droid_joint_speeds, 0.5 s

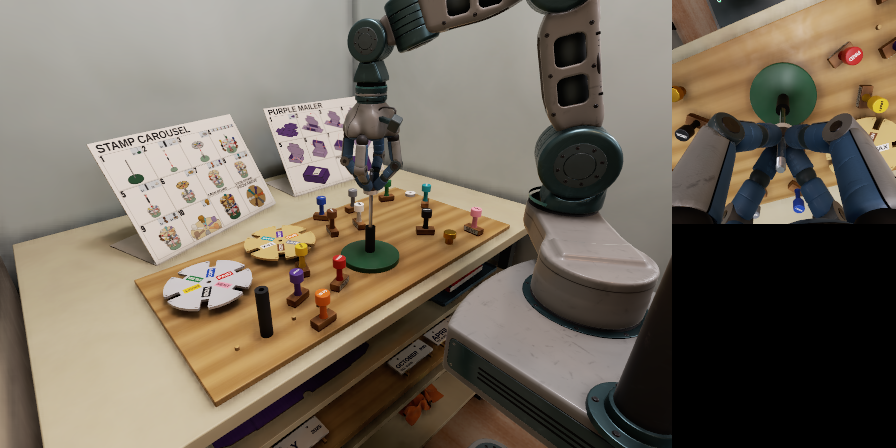R joints 50 -81 8 105 1 68 1, 467 49 193, 0 -1 -100, 88 48 0, 11, tips 0 -16 156, 14 0 155, 0 14 155, -16 0 155. Torso joints 585. Base. Camera -85 543 452, 73 -53 -43, -60 -80 -2

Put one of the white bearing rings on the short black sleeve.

[0.01, -0.01, 0.17, 0.21, 0.00, -0.38, 0.00, 1.00, 0.000, -0.006, 0.002, 0.006, 0.000, 0.004, 0.000, 0.008, 0.006, -0.008, 0.000, 0.006, -0.002, 0.000, 0.000, 0.000]
